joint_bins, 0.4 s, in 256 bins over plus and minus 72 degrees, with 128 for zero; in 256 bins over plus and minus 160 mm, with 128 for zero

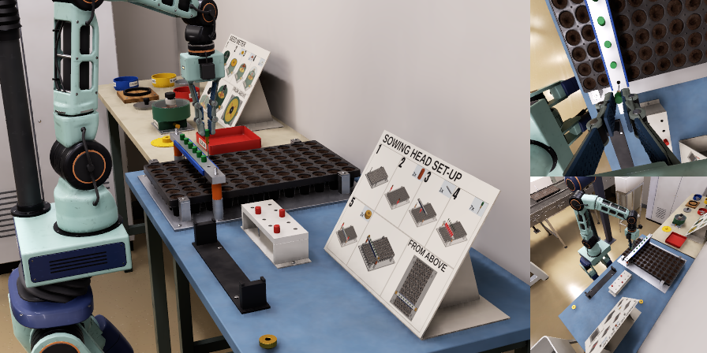R joints -11 1 18 110 0 69 -61, 361 182 1109, 0 0 -100, 100 1 0, 13. Torso joints 349. Base. Camera -147 -1669 1656, 31 89 -34, 94 -35 -4

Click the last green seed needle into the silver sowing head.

127 133 128 137 126 114 130 0 128 128 128 128
